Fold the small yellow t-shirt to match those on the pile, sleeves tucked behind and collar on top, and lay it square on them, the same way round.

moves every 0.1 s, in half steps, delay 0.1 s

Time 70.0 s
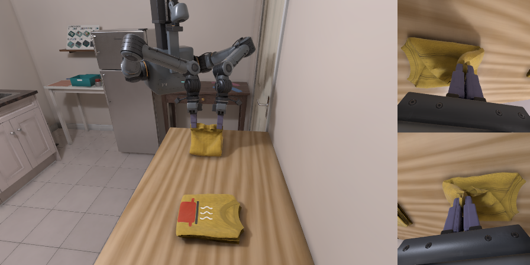C529 R491626496502596474512526596008e426526498 L524626492492596475487474404007e566535571

R501504507496500500500 L501504507496500500500
R501508512493500501500 L503508512493500501500
R503514517490500502500 L503514517490500502500
R503516517488500501500 L503516517488500501500
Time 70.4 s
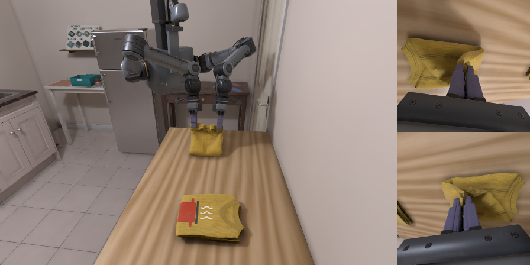C529 R491627498502596471512528595008e428526499 L525627494491596472487471405007e568536573

R503518521487500500500 L503518521487500500500
R503522523486500502500e547492528 L503522521486500502500
R504526524486500502500e554486540 L503526523486500502500
R505526522484500501500e555496539 L504528524484500501500
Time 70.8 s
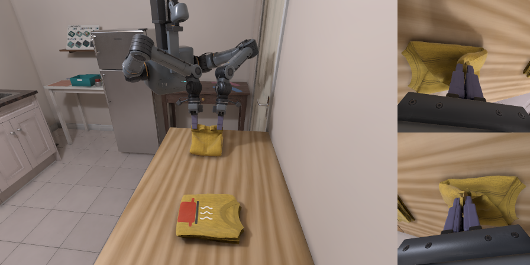C529 R492632503501592461512539591008e439526505 L525632498490592462488461409007e575541580

R503528521483500503500e556510532 L503528523483500503500
R503530521483500503500e555518530 L503530521483500503500
R503532521486500502500e552522531 L504532520486500502500
R502534519486500502500 L501532518486500502500
